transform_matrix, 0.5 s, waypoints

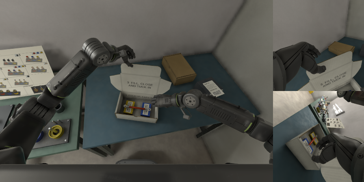R 428 -120 107, 34 13 -93, -2 99 14, 30, tips 13 18 104, 17 60 105, 3 60 105, -10 61 103, -23 63 92. L 559 19 310, 5 -51 -86, -98 13 -14, 39, tips 13 -14 104, 18 -65 105, 3 -65 105, -10 -66 103, -23 -67 92. Base. Head 0 56. Camera 125 -1 704, 56 0 -83, 0 -100 0
right matrix: -0.940 -0.017 0.340 0.428 0.031 0.991 0.133 -0.120 -0.339 0.136 -0.931 0.107; gripper: 0.030; thumb: 0.013 0.018 0.104; index: 0.017 0.060 0.105; middle: 0.003 0.060 0.105; ring: -0.010 0.061 0.103; little: -0.023 0.063 0.092
left matrix: -0.187 -0.981 0.053 0.559 -0.848 0.134 -0.513 0.019 0.496 -0.141 -0.857 0.310; gripper: 0.039; thumb: 0.013 -0.014 0.104; index: 0.018 -0.065 0.105; middle: 0.003 -0.065 0.105; ring: -0.010 -0.066 0.103; little: -0.023 -0.067 0.092
base: 0.000 0.000 0.000
head: -0.002 0.978

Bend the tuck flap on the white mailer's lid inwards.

right matrix: -0.896 -0.064 0.438 0.427 0.000 0.990 0.143 -0.119 -0.443 0.128 -0.887 0.073; gripper: 0.025; thumb: 0.013 0.020 0.104; index: 0.018 0.060 0.105; middle: 0.003 0.060 0.106; ring: -0.010 0.059 0.103; little: -0.023 0.061 0.092
left matrix: -0.187 -0.981 0.053 0.560 -0.848 0.134 -0.513 0.003 0.496 -0.141 -0.857 0.284; gripper: 0.030; thumb: 0.013 -0.018 0.104; index: 0.018 -0.060 0.105; middle: 0.003 -0.059 0.105; ring: -0.010 -0.059 0.103; little: -0.023 -0.061 0.092
